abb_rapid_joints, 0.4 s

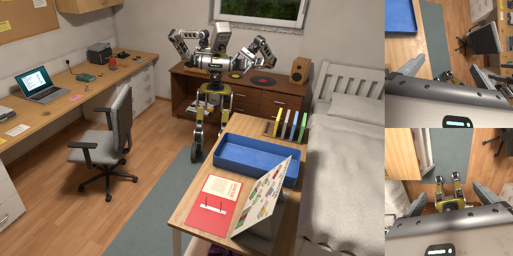R joints 151 23 -109 91 -35 99 -117, 333 -75 430, 0 0 -100, 0 -100 0, 110. L joints 117 44 -70 72 117 -97 15, 488 190 479, 27 -55 -79, -54 -77 35, 110. Torso joints 401. Base. Camera 2246 177 1138, -82 -14 -56, -17 98 1
T_ROB_R: MoveAbsJ [150.8,22.8,-108.7,90.6,-35.3,98.8,-117.4], vmax, fine, tool0;
T_ROB_R: g_MoveTo 110.0;
T_ROB_L: MoveAbsJ [117.4,43.6,-70.1,72.3,116.9,-97.3,14.7], vmax, fine, tool0;
T_ROB_L: g_MoveTo 110.0;
Set_torso [401.4];
Set_base [0.0,0.0,0.0];

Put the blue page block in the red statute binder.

T_ROB_R: MoveAbsJ [150.8,22.7,-108.7,90.5,-35.2,99.0,-117.4], vmax, fine, tool0;
T_ROB_L: MoveAbsJ [97.9,50.1,-49.6,64.3,102.1,-92.7,-5.0], vmax, fine, tool0;
Set_torso [400.3];
